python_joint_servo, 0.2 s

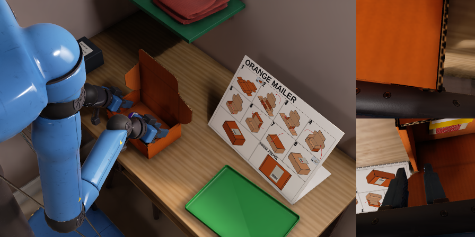R joints -27 -22 113 -23 -52 34, 431 -114 110, 71 1 -71, -2 100 0, 28. L joints -26 -15 96 -26 -43 40, 459 108 39, 69 0 -72, -1 100 -1, 14. Torso joints 734. Base. Camera -182 -870 1381, 42 46 -78, 74 -68 0
right.servo_j([-0.471, -0.379, 1.971, -0.408, -0.902, 0.589])
right.gripper.move(0.028)
left.servo_j([-0.446, -0.260, 1.668, -0.454, -0.750, 0.691])
left.gripper.move(0.014)
torso.move(0.734)
base.move(0.000, 0.000, 0.000)

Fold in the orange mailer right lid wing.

right.servo_j([-0.472, -0.378, 1.969, -0.407, -0.903, 0.590])
left.servo_j([-0.451, -0.259, 1.639, -0.502, -0.720, 0.741])
left.gripper.move(0.012)
